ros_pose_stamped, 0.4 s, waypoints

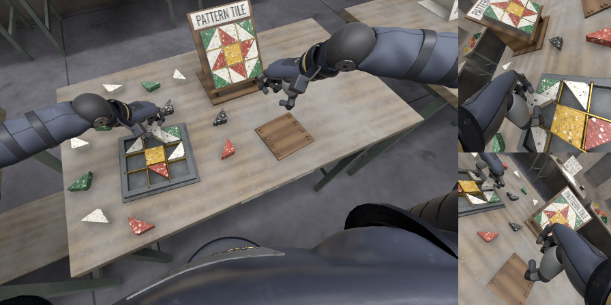R 460 -220 191, 0 0 -100, 87 50 0, 24, tips 16 20 106, 17 74 107, 6 44 74, -10 40 66, -22 39 60. L 536 115 61, 0 0 -100, -73 68 0, 18, tips 17 -23 107, 17 -68 108, 6 -45 63, -10 -42 56, -22 -41 52. Base. Camera 113 -15 610, 47 -12 -88, -24 -97 0
right_pose: {position: {x: 0.4600, y: -0.2196, z: 0.1911}, orientation: {x: 0.500, y: 0.866, z: 0.002, w: 0.001}}
right_gripper: {position: 0.0237}
right_thumb: {thumb_x: 0.0163, thumb_y: 0.0200, thumb_z: 0.1063}
right_index: {index_x: 0.0166, index_y: 0.0735, index_z: 0.1071}
right_middle: {middle_x: 0.0061, middle_y: 0.0438, middle_z: 0.0743}
right_ring: {ring_x: -0.0098, ring_y: 0.0402, ring_z: 0.0662}
right_little: {little_x: -0.0216, little_y: 0.0393, little_z: 0.0597}
left_pose: {position: {x: 0.5361, y: 0.1150, z: 0.0606}, orientation: {x: 0.398, y: -0.917, z: 0.000, w: 0.002}}
left_gripper: {position: 0.0179}
left_thumb: {thumb_x: 0.0170, thumb_y: -0.0234, thumb_z: 0.1073}
left_index: {index_x: 0.0171, index_y: -0.0679, index_z: 0.1081}
left_middle: {middle_x: 0.0063, middle_y: -0.0447, middle_z: 0.0630}
left_ring: {ring_x: -0.0104, ring_y: -0.0418, ring_z: 0.0562}
left_little: {little_x: -0.0218, little_y: -0.0411, little_z: 0.0517}
base: {forward: 0.0000, left: 0.0000, turn_left: 0.000}

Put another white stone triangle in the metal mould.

right_pose: {position: {x: 0.4600, y: -0.2201, z: 0.1908}, orientation: {x: 0.500, y: 0.866, z: 0.002, w: 0.001}}
right_gripper: {position: 0.0236}
right_thumb: {thumb_x: 0.0164, thumb_y: 0.0199, thumb_z: 0.1063}
right_index: {index_x: 0.0166, index_y: 0.0737, index_z: 0.1072}
right_middle: {middle_x: 0.0062, middle_y: 0.0439, middle_z: 0.0743}
right_ring: {ring_x: -0.0099, ring_y: 0.0403, ring_z: 0.0664}
right_little: {little_x: -0.0205, little_y: 0.0394, little_z: 0.0598}
left_pose: {position: {x: 0.5417, y: 0.1244, z: 0.0505}, orientation: {x: 0.409, y: -0.913, z: -0.003, w: 0.000}}
left_gripper: {position: 0.0028}
left_thumb: {thumb_x: 0.0170, thumb_y: -0.0345, thumb_z: 0.1029}
left_index: {index_x: 0.0194, index_y: -0.0551, index_z: 0.1022}
left_ring: {ring_x: -0.0106, ring_y: -0.0420, ring_z: 0.0558}
left_little: {little_x: -0.0211, little_y: -0.0403, little_z: 0.0524}
base: {forward: -0.0003, left: 0.0000, turn_left: 0.000}
